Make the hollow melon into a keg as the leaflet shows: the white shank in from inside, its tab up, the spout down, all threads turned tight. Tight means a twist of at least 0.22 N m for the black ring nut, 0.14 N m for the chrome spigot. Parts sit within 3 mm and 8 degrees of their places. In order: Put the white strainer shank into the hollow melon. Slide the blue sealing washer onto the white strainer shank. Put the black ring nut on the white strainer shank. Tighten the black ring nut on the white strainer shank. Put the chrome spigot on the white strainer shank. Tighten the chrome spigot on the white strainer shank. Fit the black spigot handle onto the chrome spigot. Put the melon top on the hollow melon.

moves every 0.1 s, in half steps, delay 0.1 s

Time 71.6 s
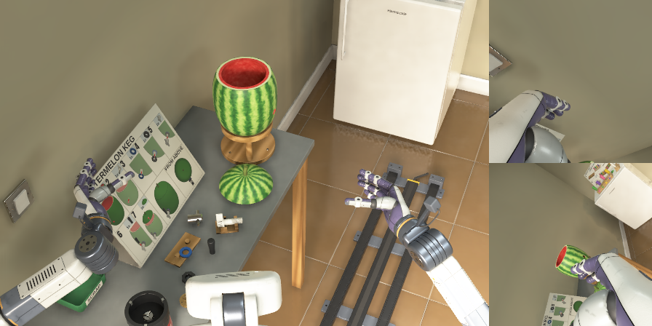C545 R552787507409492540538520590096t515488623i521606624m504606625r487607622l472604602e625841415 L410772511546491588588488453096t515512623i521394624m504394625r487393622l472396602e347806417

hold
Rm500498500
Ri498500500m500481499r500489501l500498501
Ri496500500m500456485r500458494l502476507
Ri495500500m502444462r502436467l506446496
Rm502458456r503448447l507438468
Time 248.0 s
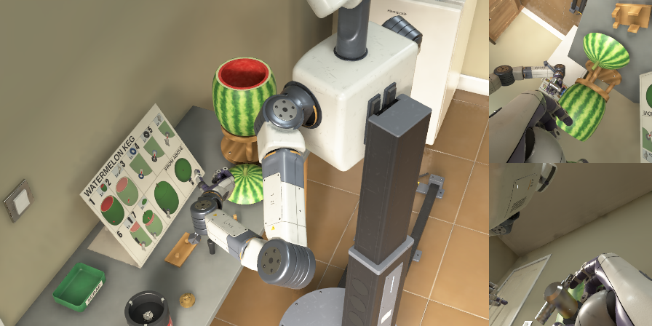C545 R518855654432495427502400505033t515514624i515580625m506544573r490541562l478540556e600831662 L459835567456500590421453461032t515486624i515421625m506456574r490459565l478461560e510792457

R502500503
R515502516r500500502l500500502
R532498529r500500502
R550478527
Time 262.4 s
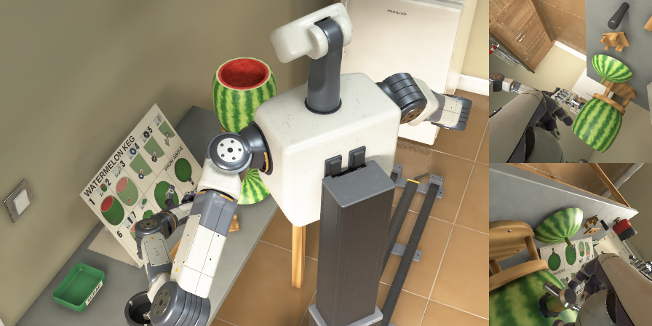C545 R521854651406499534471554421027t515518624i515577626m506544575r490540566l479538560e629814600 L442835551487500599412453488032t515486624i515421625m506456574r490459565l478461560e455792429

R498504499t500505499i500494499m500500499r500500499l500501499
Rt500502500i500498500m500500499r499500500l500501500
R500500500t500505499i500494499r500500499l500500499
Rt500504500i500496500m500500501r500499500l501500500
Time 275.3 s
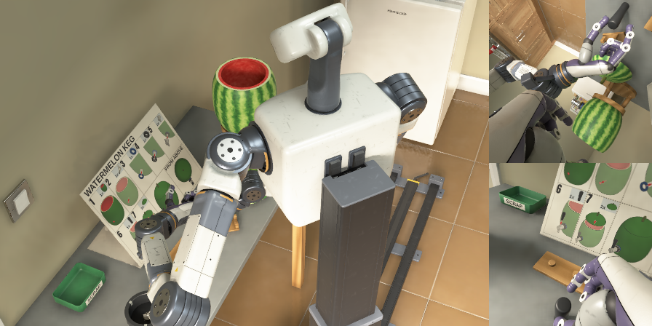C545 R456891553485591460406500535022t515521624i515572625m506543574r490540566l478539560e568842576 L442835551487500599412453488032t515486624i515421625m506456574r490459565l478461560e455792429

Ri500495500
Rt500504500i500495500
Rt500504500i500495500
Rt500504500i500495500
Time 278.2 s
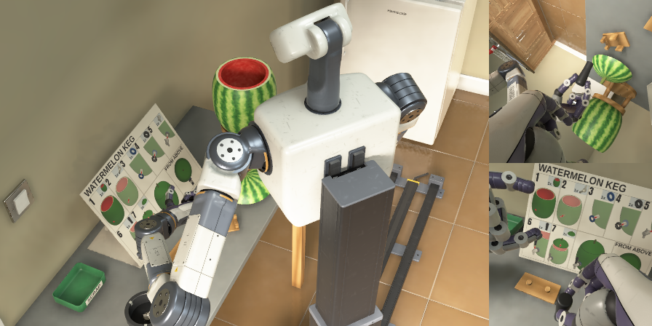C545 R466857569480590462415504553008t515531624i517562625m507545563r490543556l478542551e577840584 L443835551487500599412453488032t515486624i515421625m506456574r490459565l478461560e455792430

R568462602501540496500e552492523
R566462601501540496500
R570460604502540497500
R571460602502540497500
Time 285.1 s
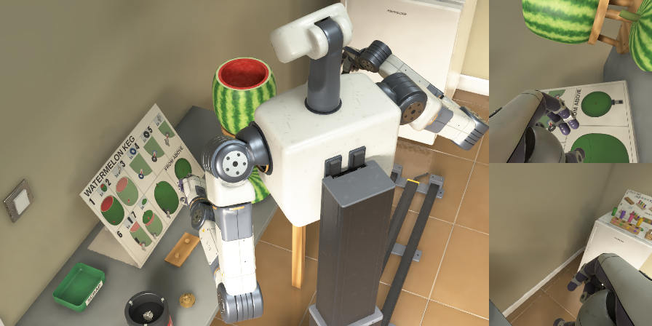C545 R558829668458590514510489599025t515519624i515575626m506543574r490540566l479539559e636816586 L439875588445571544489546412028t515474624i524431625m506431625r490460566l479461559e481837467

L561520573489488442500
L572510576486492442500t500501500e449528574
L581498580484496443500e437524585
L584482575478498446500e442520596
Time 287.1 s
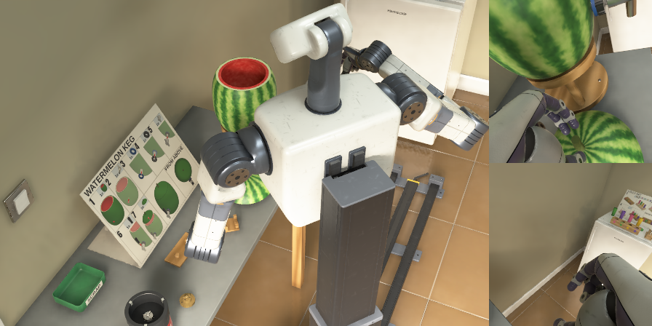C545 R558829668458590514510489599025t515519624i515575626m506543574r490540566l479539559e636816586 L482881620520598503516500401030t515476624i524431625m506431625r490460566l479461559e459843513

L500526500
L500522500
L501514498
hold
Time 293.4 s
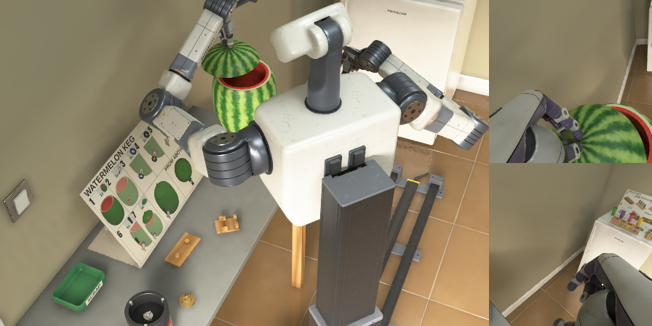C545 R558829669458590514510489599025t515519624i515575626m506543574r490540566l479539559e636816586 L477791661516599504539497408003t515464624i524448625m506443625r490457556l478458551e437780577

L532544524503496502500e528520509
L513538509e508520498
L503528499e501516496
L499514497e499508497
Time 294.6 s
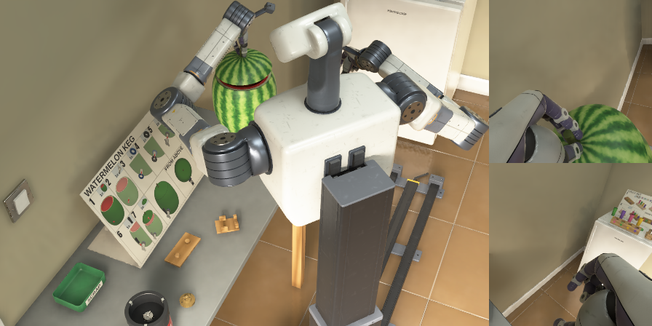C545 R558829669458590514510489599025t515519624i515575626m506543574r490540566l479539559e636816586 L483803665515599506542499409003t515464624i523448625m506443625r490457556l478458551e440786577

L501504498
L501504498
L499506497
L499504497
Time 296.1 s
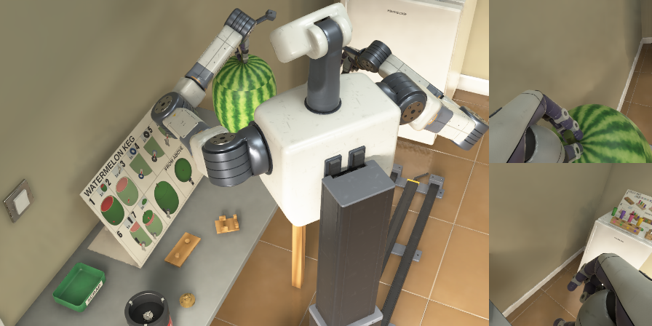C545 R558829668458590514510489599025t515519624i515575626m506543574r490540566l479539559e636816586 L484808665515599506542499409004t515464624i523448625m506443625r490457556l478458551e440788576

Lt500503500i500497500m501497500
Lt500505500i500495500m500495500
Lt500517500i500479500m500483500r500502503l500502504
Lt500514500i500478499m500480499r500501503l500501503
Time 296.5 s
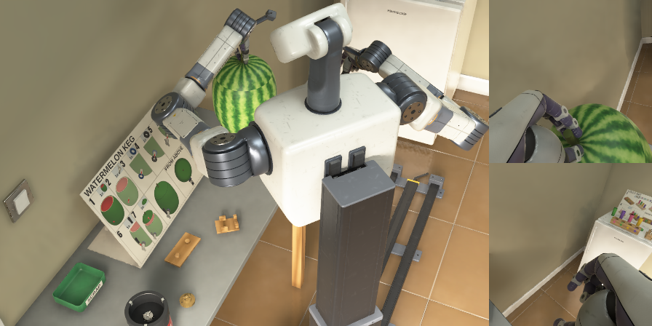C545 R558829668458590514510489599025t515519624i515575626m506543574r490540566l479539559e636816586 L484808665515599506542499409017t515471625i524440626m506437625r490457557l478459551e440788576

Li500484499m500482499r500502506l501502506
Li500495500m500495500
Lm500503501l500500503
Lm500505501r500500502l500500502
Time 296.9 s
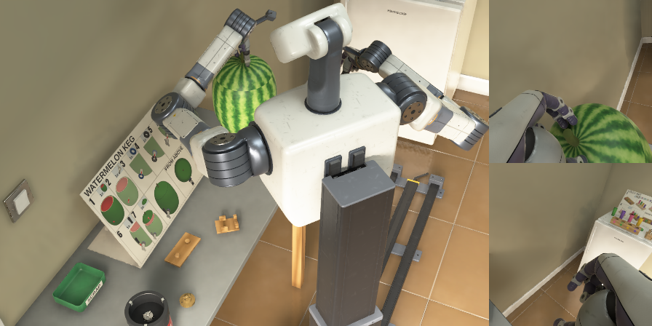C545 R558829668458590514510489599025t515519624i515575626m506543574r490540566l479539559e636816586 L484808665515599506542499409042t515481624i524425625m506422625r490459562l479461557e440789576

Lr500500502l500500502
L500496500
L500482500r500500502
L498462499
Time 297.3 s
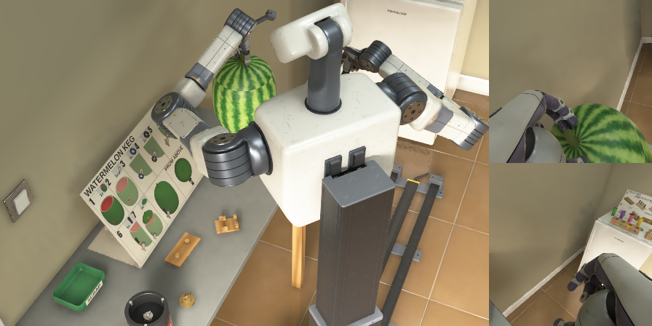C545 R558829668458590514510489599025t515519624i515575626m506543574r490540566l479539559e636816586 L484807665515599506542499409041t515481624i524425625m506425625r490459565l478461559e440788576

L497444491
L497438476r500501501
L491452446e464482485
L486474418e439482468
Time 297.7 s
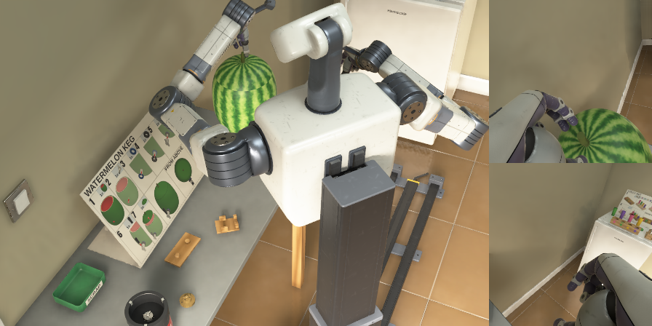C545 R558829669458590514510489599025t515519624i515575626m506543574r490540566l479539559e636816586 L483795659515599506542499409041t515481624i524425625m506425625r490460566l478461559e437783576

L483488411e439492461
L484492421e453500466
L491496443e471508475
L496498463
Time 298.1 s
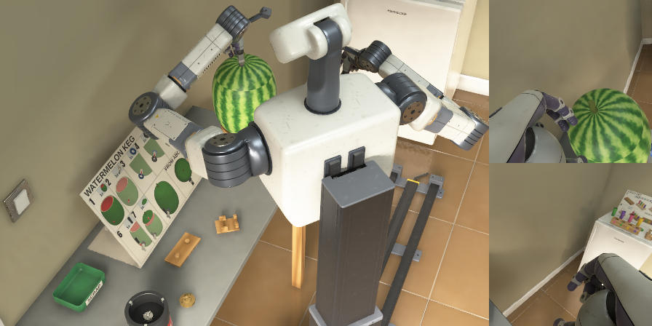C545 R558829668458590514510489599025t515519624i515575626m506543574r490540566l479539559e637816586 L479793643515599507542500409041t515481624i524425625m506425625r490460566l478461559e426783568

L500500483
hold
L498500499
hold
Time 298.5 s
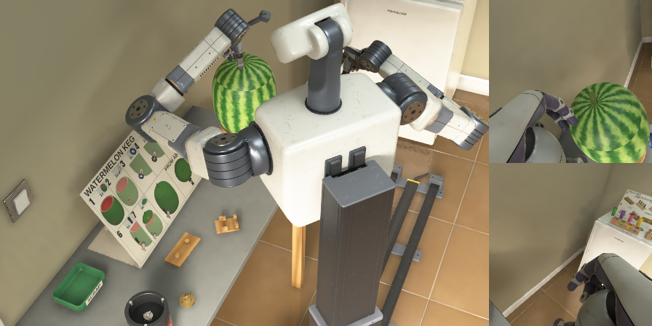C545 R558829668458590514510489599025t515519624i515575626m506543574r490540566l479539559e637816586 L479793641515599506542499409041t515481624i524425625m506425625r490460566l478461559e425783567

hold
hold
hold
hold
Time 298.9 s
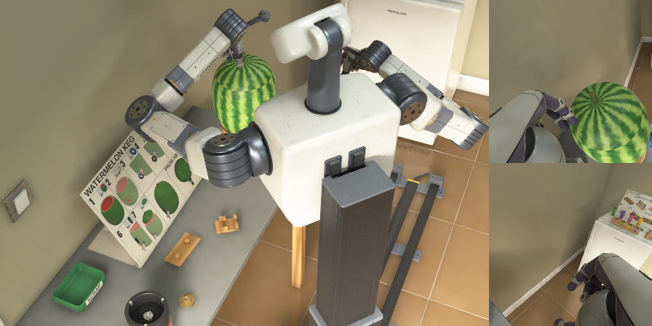C545 R558829668458590514510489599025t515519624i515575626m506543574r490540566l479539559e636816586 L479793641515599506542499409041t515481624i524425625m506425625r490460566l478461559e425783567

hold
hold
hold
hold
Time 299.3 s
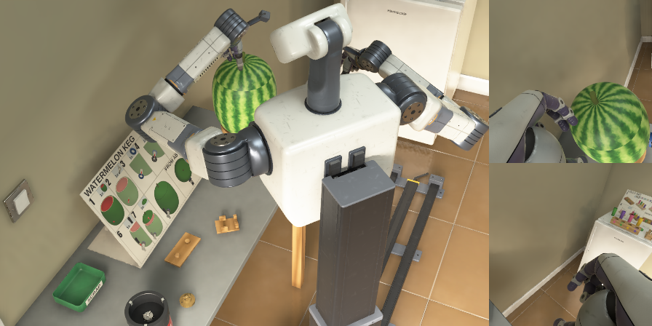C545 R558829668458590514510489599025t515519624i515575626m506543574r490540566l479539559e636816586 L479793641515599506542499409041t515481624i524425625m506425625r490460566l478461559e425783567

hold
hold
hold
hold
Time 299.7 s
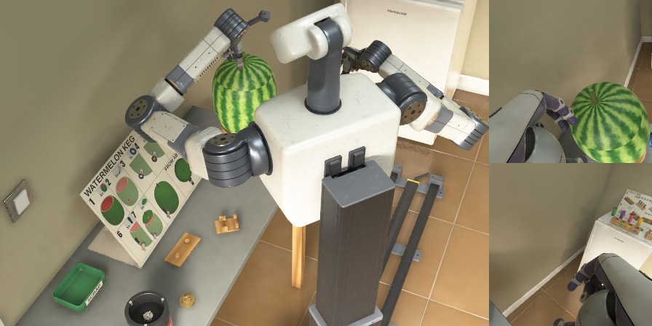C545 R558829668458590514510489599025t515519624i515575626m506543574r490540566l479539559e636816586 L479793641515599506542499409041t515481624i524425625m506425625r490460566l478461559e425783567

done
